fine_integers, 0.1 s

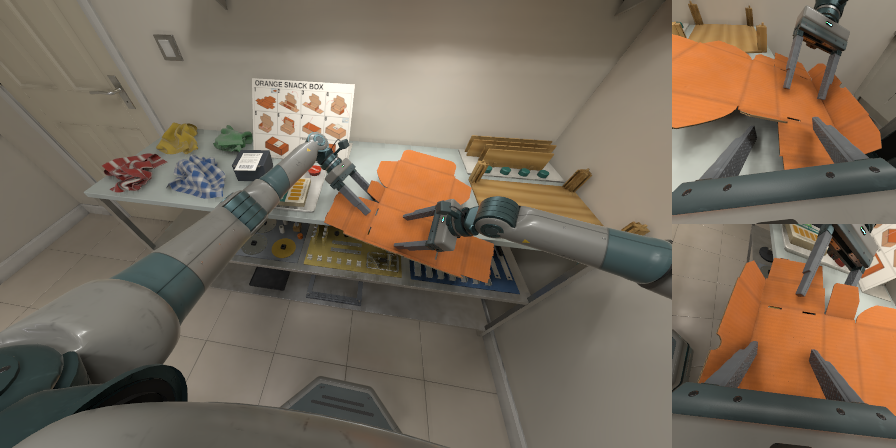R 609 -115 864, 37 57 -73, 93 -22 31, 92. L 704 -3 879, -30 -77 -56, -95 21 21, 100. Base. Head 10 48. Camera 133 13 1397, 66 12 -75, 18 -98 0
60890,-11512,86427,-20625,-18324,-10486,9232,70396,-326,87902,14830,-16458,5355,9981,0,0,0,1759,8372

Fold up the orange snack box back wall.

60847,-11505,85999,-20619,-18370,-10323,9228,69751,-3454,87938,14648,-16060,5686,9981,-10,0,0,1784,8366
